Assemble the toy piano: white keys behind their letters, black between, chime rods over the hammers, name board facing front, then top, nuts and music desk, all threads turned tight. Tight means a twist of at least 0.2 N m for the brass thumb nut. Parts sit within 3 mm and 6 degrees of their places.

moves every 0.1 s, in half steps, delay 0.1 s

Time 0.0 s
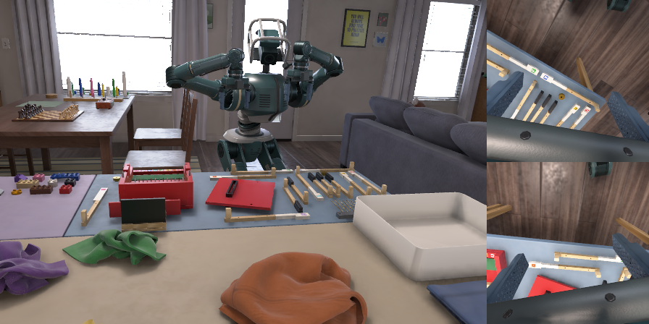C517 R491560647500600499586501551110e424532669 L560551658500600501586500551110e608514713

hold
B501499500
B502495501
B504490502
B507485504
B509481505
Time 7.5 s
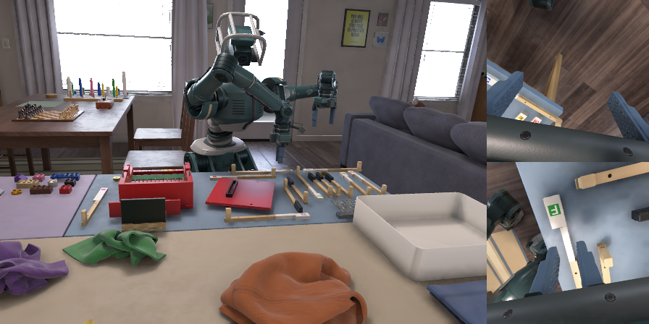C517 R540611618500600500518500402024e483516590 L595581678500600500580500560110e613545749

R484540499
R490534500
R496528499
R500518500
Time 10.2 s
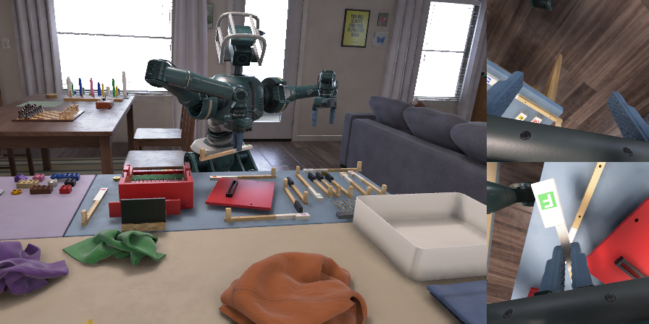C517 R492592597501600500576499435010e414529586 L595581678500600500580500560110e613545749

R388486446500452502500e388594554
R388486446500452502500e404598561
R388486446498452502500
R388486446498450502500
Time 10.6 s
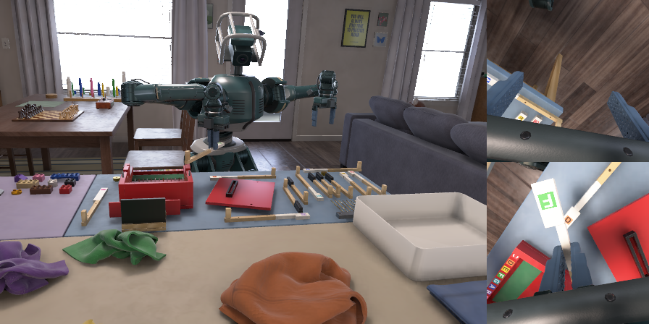C517 R465589584501600500595499469010e392550599 L595581678500600500580500560110e613545749

R388488446498452502500
R387490444498452502500e462556558
R390498448498454502500e466530557
R406516457498462502500e471512552
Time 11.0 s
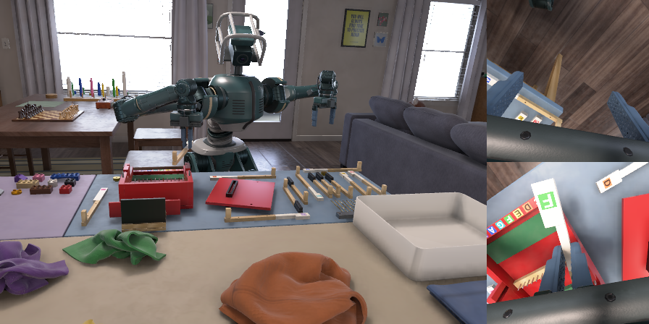C517 R445587575501600500600499499010e384563612 L595581678500600500580500560110e613546749

R426536465498470502500e473504550
R450554475498480502500e479494541
R468562484500488502500e484486532
R484560493e488484523
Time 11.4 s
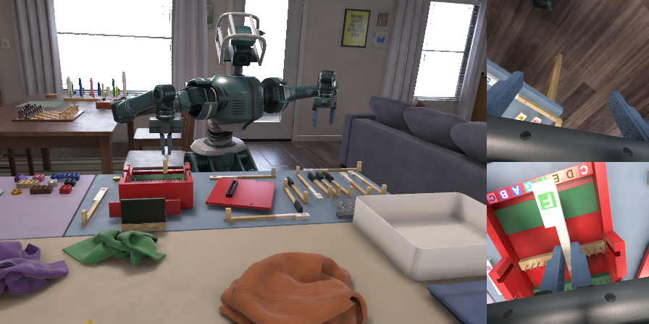C517 R432595569500600500598500519010e380562620 L595581678500600500580500560110e613545749

R493554497500498500500
R500532498
R500512500
hold
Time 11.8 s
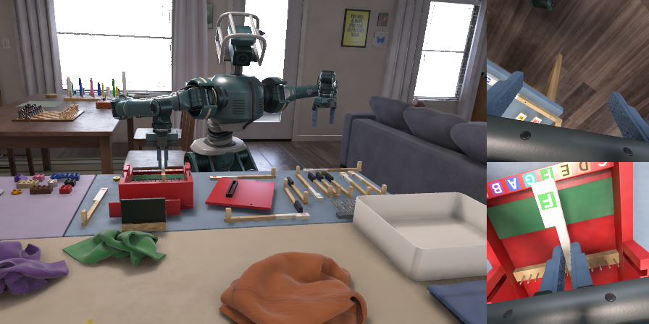C517 R430604568500600501598500521010e379561622 L595581678500600500580500560110e613545749

hold
R499508496
R499518494498502500500
R499522496
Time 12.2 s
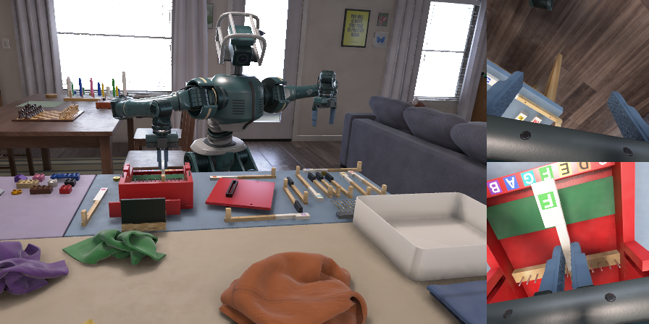C517 R430607568500600500598500520010e379561622 L595581678500600500580500560110e613545749

R500520500
R500520500
R500520500
R500520500
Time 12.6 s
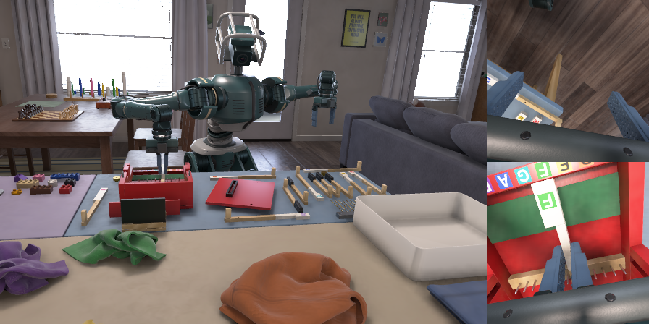C517 R430611568500600500598500520010e379560623 L595581678500600500580500560110e613545749

R500518500
R500510500
hold
R500500500
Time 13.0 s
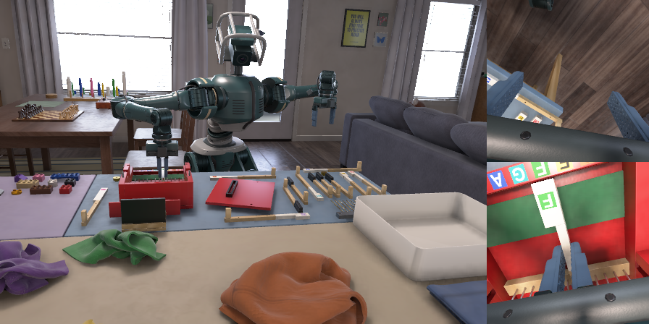C517 R430613568500600500598500520010e378560623 L595581678500600500580500560110e613545749

hold
R500500500500500500510
R500500500500500500507
hold
hold
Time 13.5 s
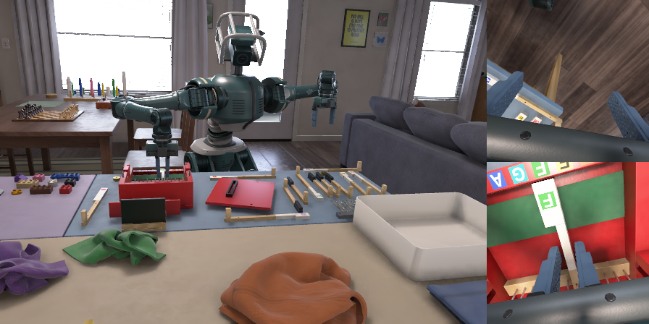C517 R430613568500600500598500520017e378560623 L595581678500600500580500560110e613545749

hold
hold
R502468502
R509434502500506500500
R533410512500522500500e511500473
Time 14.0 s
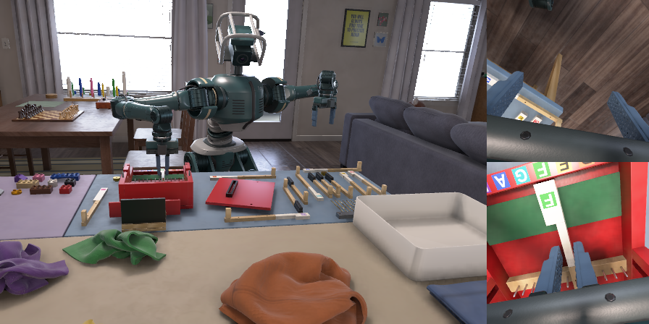C517 R431606568500600499598500518017e379560622 L595581678500600500580500560110e613545749

R558410525500542500510e518496458
R584438537500560500500
R602474545502574500500
R611498550502580500500
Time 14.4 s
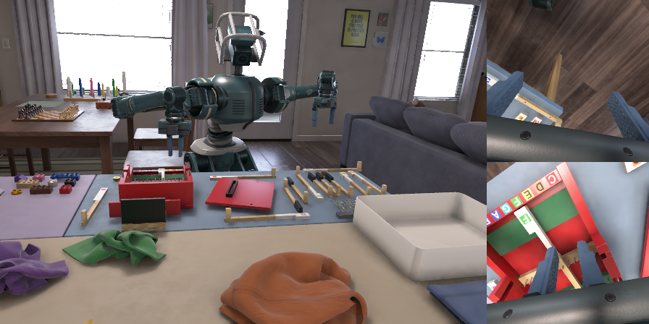C517 R447593575500600499598500479027e384557612 L595581678500600500580500560110e613545749

R611508550502580500500
R611512550502582500500
R611512548502582500500
R611512548500582500500e588458420
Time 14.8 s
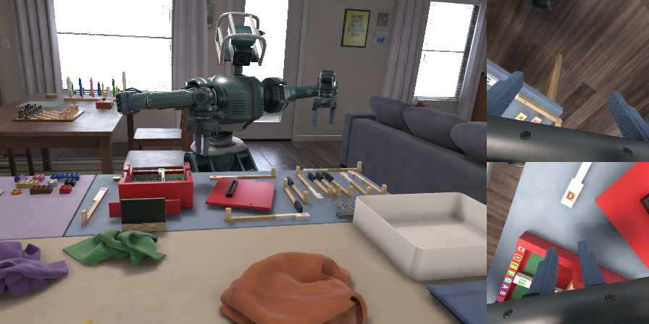C517 R470595585500600500570500429027e396550595 L595581678500600500580500560110e613545749

R611516548500580498500e602458425
R598532542500570498500e598472438
R580552535502558498500
R549566521502536498500
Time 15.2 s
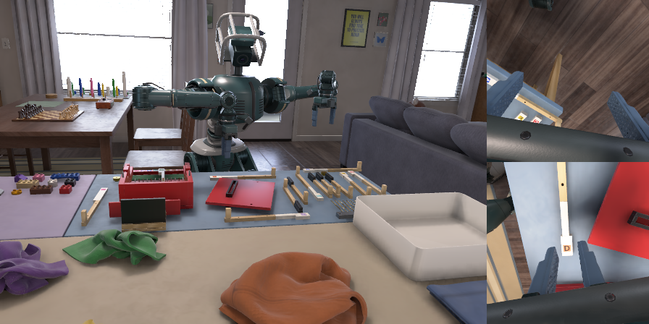C517 R492603594500600500524500403027e416544582 L595581678500600500580500560110e613545749

R522564508500516498500
R506542501500506500500
hold
hold
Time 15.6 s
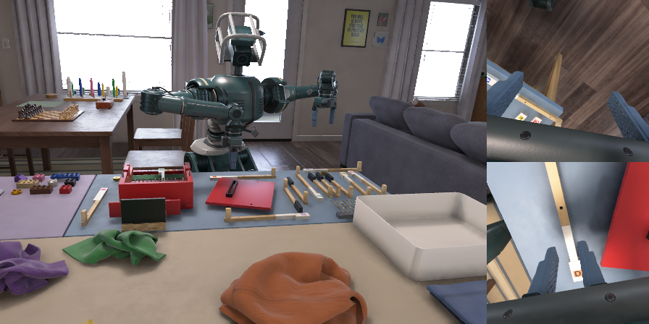C517 R493610595500600500520500402027e420546579 L595581678500600500580500560110e613545749

R500500500500500498500
hold
R498504500
R493524497
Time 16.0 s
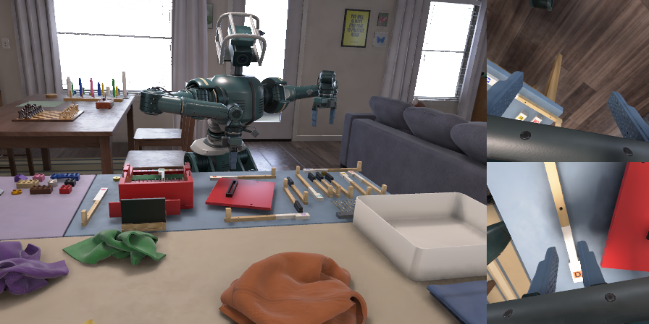C517 R493610595501600500520500402027e420546580 L595581678500600500580500560110e613545749

R491544496
R493550497
R496542499
R500526500
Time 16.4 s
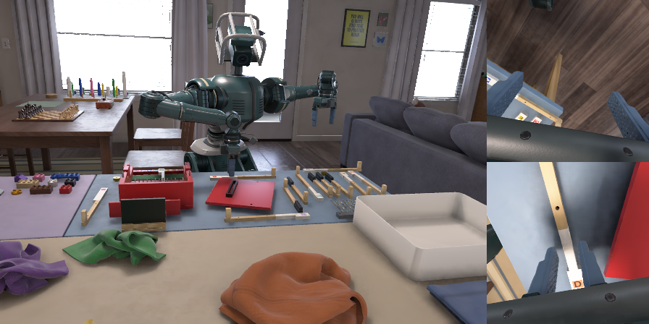C517 R492619594500600500520500402027e419550580 L595581678500600500580500560110e613545749

R500510500
hold
R500498500500500500473
hold
R500500500
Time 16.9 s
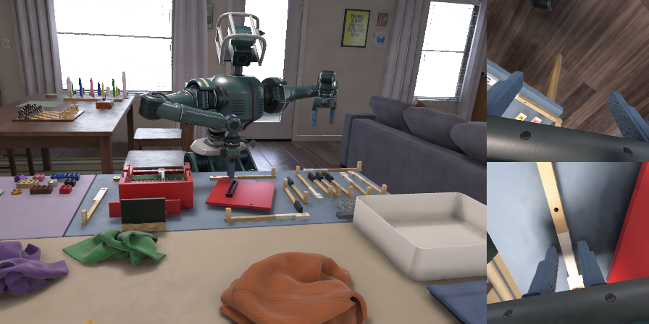C517 R492620594500600500520500402023e419550580 L595581678500600500580500560110e613545749

hold
hold
hold
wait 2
R495470497500504500500
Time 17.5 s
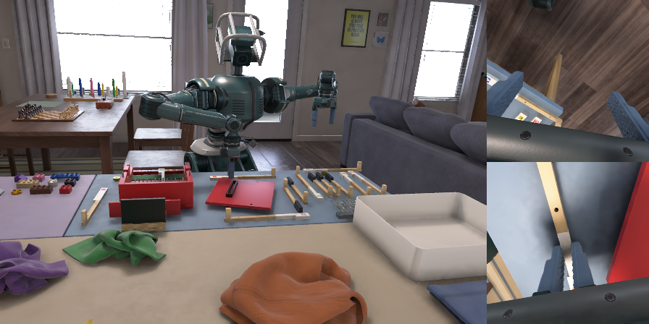C517 R492620594501600500520500402012e419550580 L595581678500600500580500560110e613545749

R487438494500512500500
R464422483500530500500
R442426473500550500500
R430438465500562500500
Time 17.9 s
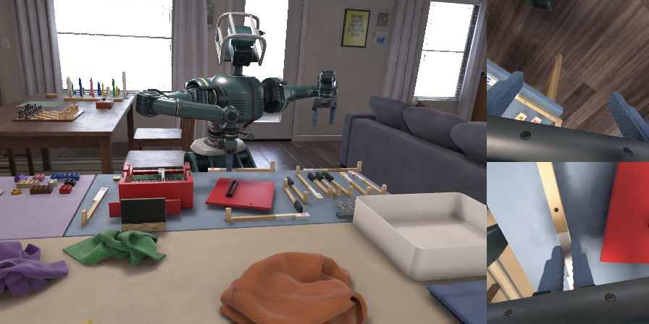C517 R487608592501600500505500400012e409548585 L595581678500600500580500560110e613545749

R426448463500566502500
R426454465500566502500
R426454463500566502500
R426454463500566500500
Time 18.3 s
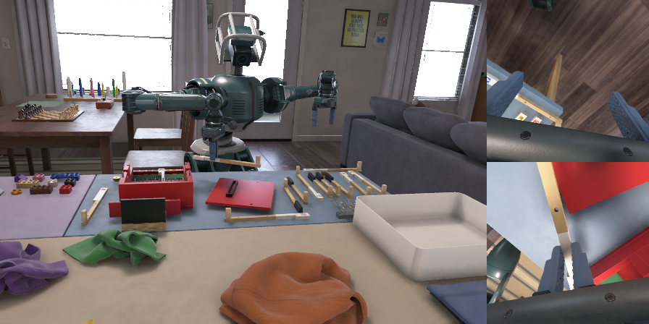C517 R469596584501600500453500412012e395550596 L595581678500600500580500560110e613545749

R426454463500566500500
R426456463500564502500
R425460461500566502500
R428476463500564502500
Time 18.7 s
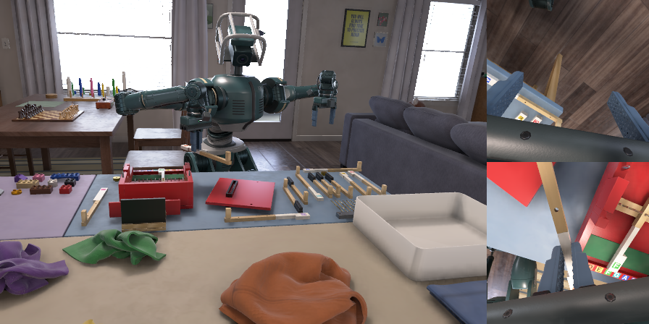C517 R454587576501600500418501443012e387554606 L595581678500600500580500560110e613545749

R430494465500562500500e480522534
R446524474500548500500e480524534
R464550483500532500500e482518532
R480566490498518502500e485510527
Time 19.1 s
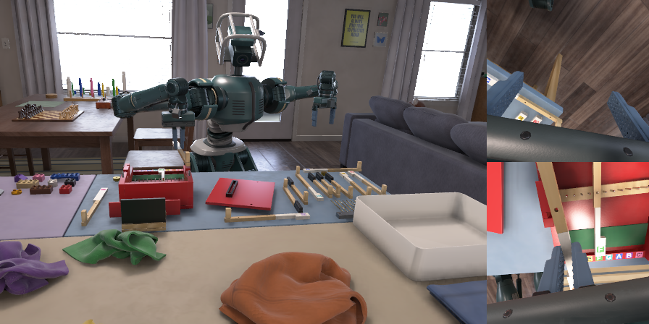C517 R443589571501600500404501474012e383558613 L595581678500600500580500560110e613545749

R491570496498508502500e491508518
R498566498
R500558500
R500534500500500498500
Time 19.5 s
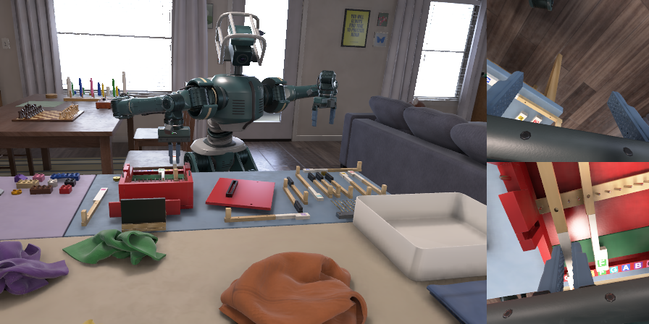C517 R440603570500600500402500479012e381559616 L595581678500600500580500560110e613545749

R500512500
hold
hold
R500508500
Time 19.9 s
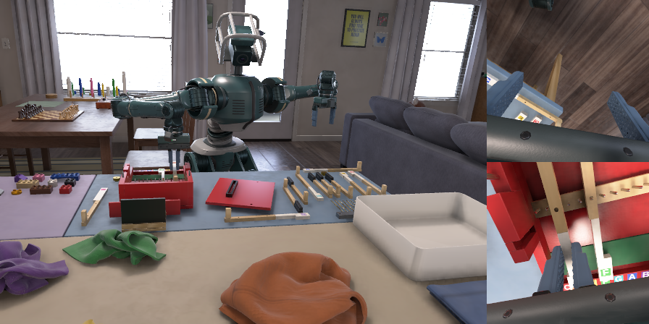C517 R440606570501600500402501480012e381559616 L595581678500600500580500560110e613545749

R502518502
R500522502500500502500
R500520500
R500520500
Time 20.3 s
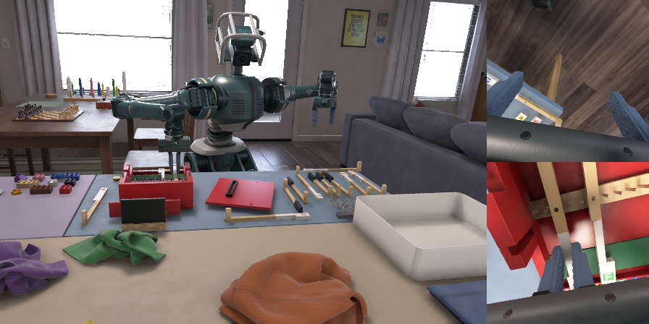C517 R441610570500600500402500479012e381558616 L595581678500600500580500560110e613545749

R500520500
R500512500
hold
R500500500
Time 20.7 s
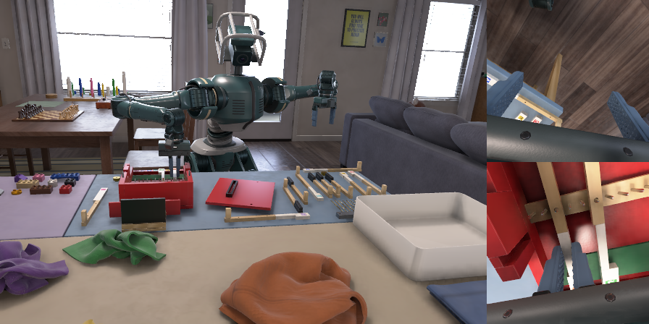C517 R441613570500600500402500479012e381558616 L595581678500600500580500560110e613545749

hold
R500500500500500500510
R500500500500500500506
hold
hold
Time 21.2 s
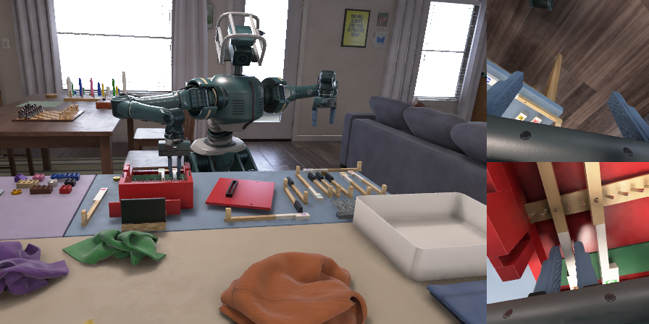C517 R441613570500600500402500479018e381558616 L595581678500600500580500560110e613545749

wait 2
R498468498
R493436493
R469418475e500506500
R443422456500502500519e504510497
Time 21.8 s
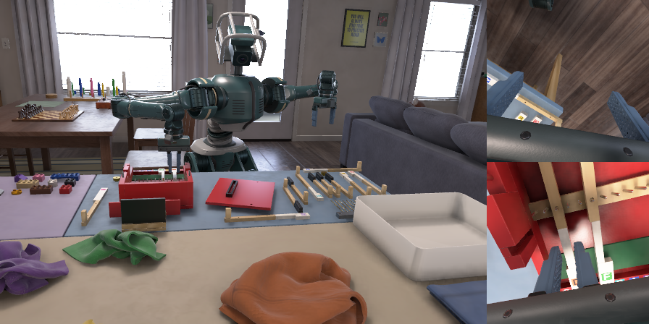C517 R439604569500600500402500479018e381558616 L595581678500600500580500560110e613545749

R419446440502504500500
R407474430500504500500
R398494426500504500500
R395498422500506502500
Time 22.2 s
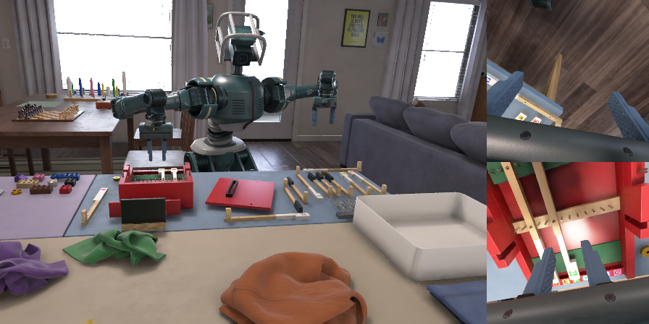C517 R422594556501600500402501482037e381559617 L595581678500600500580500560110e613545749

R395500420500506502500e512494477
R397500420498504502500
R397506422498504500500
R402518427498504502500
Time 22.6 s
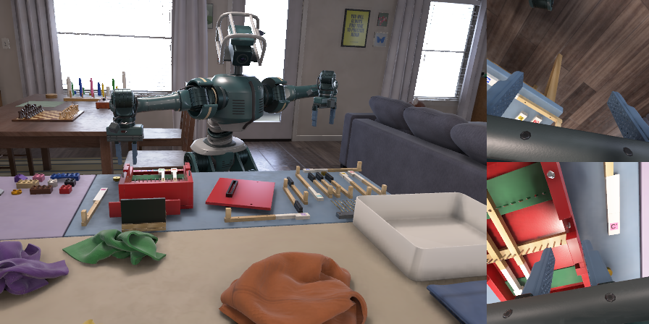C517 R401594540501600501401501485037e384556610 L595581678500600500580500560110e613545749

R421542440498504502500
R445562456
R469570475
R486566489
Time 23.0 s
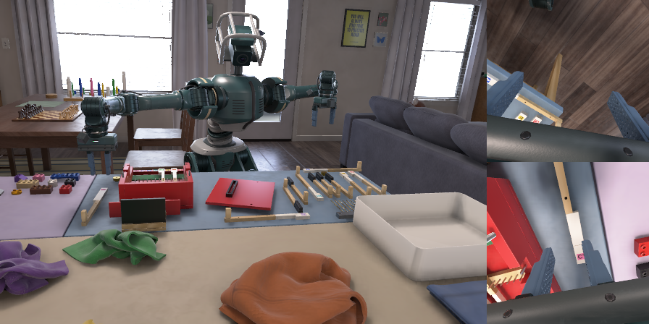C517 R386603529501600501401501488037e389553604 L595581678500600500580500560110e613545749

R495540497498502502500
hold
hold
R500500500
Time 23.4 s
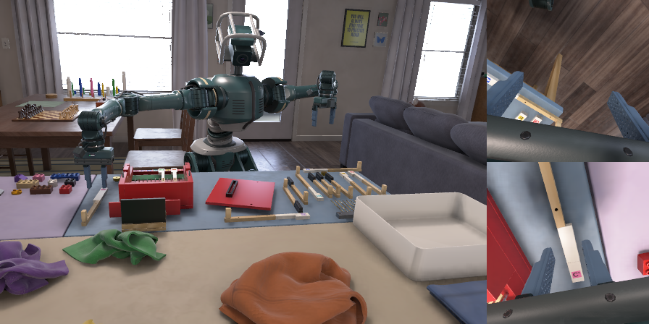C517 R385610529500600500401500488037e389554604 L595581678500600500580500560110e613545749

R500504502
R501524506
R500546510
R498552509
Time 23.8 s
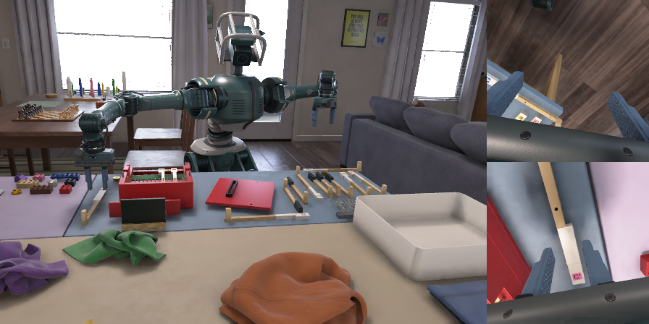C517 R385615530500600500401500488037e388554605 L595581678500600500580500560110e613545749

R499544504
R500524500
R500508500
hold
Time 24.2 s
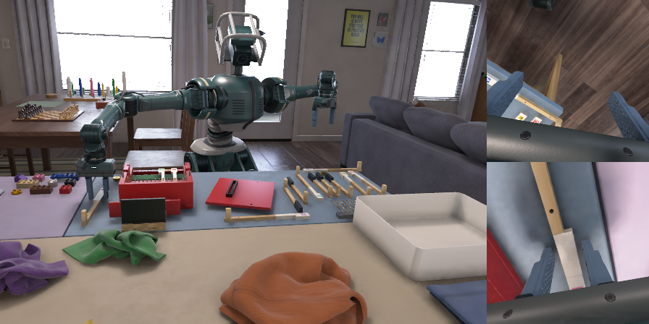C517 R385621530500600500401500488037e388554605 L595581678500600500580500560110e613545749

R500500500500500500463
hold
hold
hold
hold
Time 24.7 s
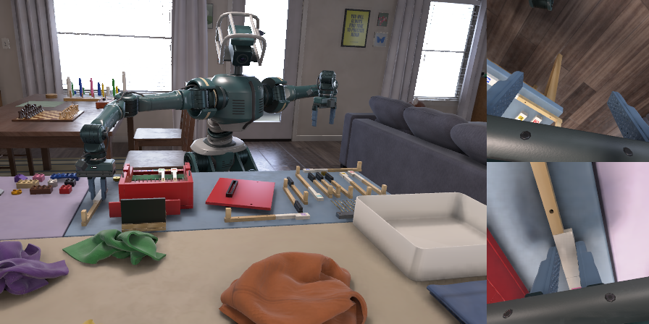C517 R385621530500600500401500488022e388554605 L595581678500600500580500560110e613545749

hold
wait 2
R500470502
R503436506500498500500
R514408518e485508525
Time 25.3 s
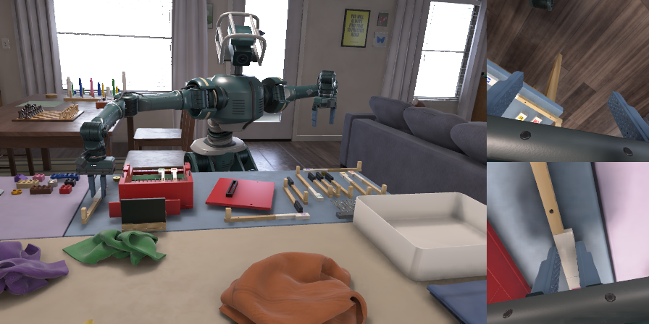C517 R385615531500600500401500488021e387554606 L595581678500600500580500560110e613545749

R523396534500496500500e480512532
R533400553500496500500e477518539
R544408569500494500500
R552422580502494500500
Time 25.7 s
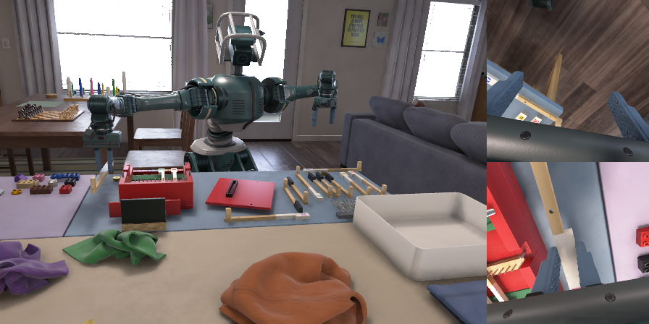C517 R392594540500600499401500485021e382557614 L595581678500600500580500560110e613545749

R553430585502494500500e476492545
R553452585502494500500e475480552
R550478580502494500500e476470554
R540516558e479472551
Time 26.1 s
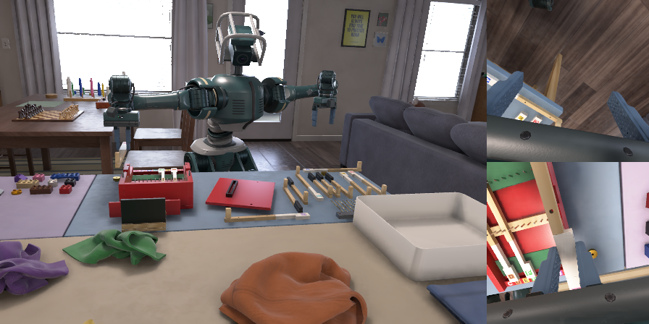C517 R402584557500600499402499481021e378555624 L595581678500600500580500560110e613545749

R525546536502496498500e488468543
R512560518e492472530
R503556507
R502536502
